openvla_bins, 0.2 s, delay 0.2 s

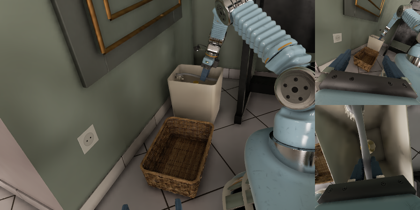R 248 -147 1178, -16 79 60, 48 -47 74, 24. L -11 207 430, 2 -47 88, 98 -15 -10, 94. Camera 837, -13 -81 -57

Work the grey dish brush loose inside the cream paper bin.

128 128 127 152 132 113 1 128 128 128 128 128 128 255
